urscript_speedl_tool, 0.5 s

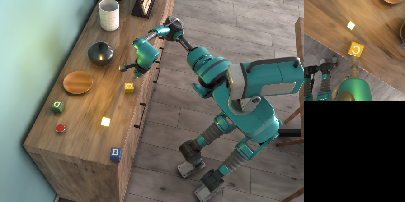R -2 984 769, -33 94 1, -60 -21 77, 40. Camera 1898, 7 83 56, 100 -8 0

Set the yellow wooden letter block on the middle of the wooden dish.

speedl(in_tool([-0.017, -0.003, -0.006, -0.02, -0.02, 0.06]), a=5)
rq_move(0)
